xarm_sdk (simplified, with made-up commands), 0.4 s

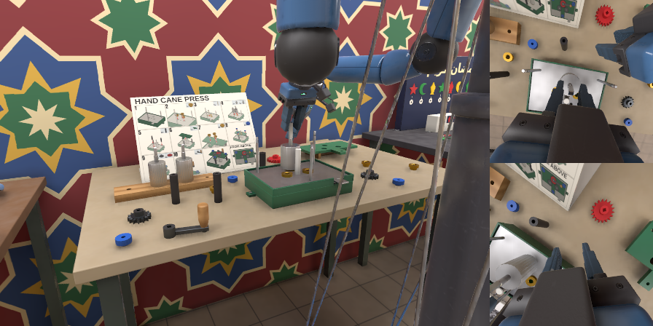R 515 -36 132, 24 24 -94, 71 -71 0, 42. L 400 41 188, 34 0 -94, 0 -100 0, 30. Base. Camera -348 511 337, 88 -38 -29, -40 -92 -2
right.set_servo_cartesian([514.5, -36.0, 131.8, 179.9, -20.0, 45.1])
right.set_gripper_position(381)
left.set_servo_cartesian([399.8, 41.1, 187.6, -180.0, -19.8, -0.2])
left.set_gripper_position(274)
base.move(0.0, 0.0, 0.0)

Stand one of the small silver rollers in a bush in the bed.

right.set_servo_cartesian([514.6, -36.1, 131.9, 179.9, -20.0, 45.1])
left.set_servo_cartesian([400.2, 43.2, 217.6, -180.0, -19.8, -0.2])
